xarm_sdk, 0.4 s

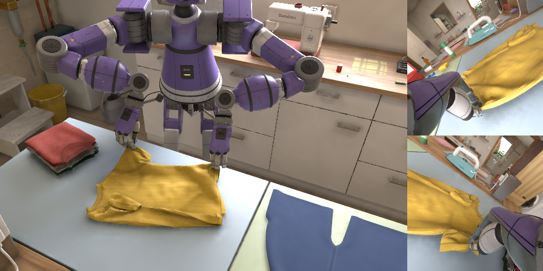R 369 -169 84, -3 1 -100, 90 -43 -3, 0, tips 15 42 124, 22 49 125, 2 49 126, -13 47 121. L 420 125 52, 5 -1 -100, -100 8 -5, 0, tips 15 -38 125, 22 -51 126, 6 -50 126, -13 -47 122. Base. Camera 1294 127 850, -79 -4 -61, -5 100 0
right.set_servo_cartesian([368.8, -168.8, 84.2, -178.4, 0.2, 64.3])
right.set_gripper_position(0)
right.move_thumb(15.0, 42.1, 124.2)
right.move_index(21.8, 49.4, 125.4)
right.move_middle(2.4, 48.8, 126.0)
right.move_ring(-12.8, 47.1, 121.4)
left.set_servo_cartesian([420.2, 125.3, 52.2, -177.3, -0.3, -94.8])
left.set_gripper_position(0)
left.move_thumb(15.4, -37.6, 125.3)
left.move_index(21.5, -51.3, 126.0)
left.move_middle(6.5, -50.3, 126.1)
left.move_ring(-12.6, -47.4, 121.9)
base.move(0.0, 0.0, 0.0)

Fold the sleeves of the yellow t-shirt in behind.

right.set_servo_cartesian([373.6, -170.3, 89.2, -177.0, -0.2, 66.8])
right.move_thumb(20.5, 79.1, 103.6)
right.move_index(18.1, 26.8, 113.3)
right.move_middle(5.6, 36.7, 119.4)
right.move_ring(-12.7, 47.9, 121.9)
left.set_servo_cartesian([416.4, 126.1, 53.2, -177.9, -0.1, -93.1])
left.move_thumb(20.7, -78.3, 102.7)
left.move_index(18.3, -26.0, 113.2)
left.move_middle(4.9, -37.1, 118.0)
left.move_ring(-12.6, -47.3, 121.9)
base.move(0.0, 0.1, 0.0)
